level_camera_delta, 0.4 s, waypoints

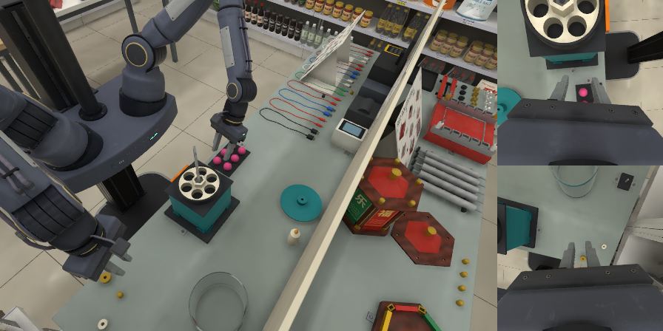R -235 612 179, 20 98 -5, -23 -1 -97, 20. L -46 693 574, -26 92 -28, -74 -1 68, 44. Base. Camera 865, 5 80 60, 100 -7 0

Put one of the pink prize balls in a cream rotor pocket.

R500500500 L523569555513515486500
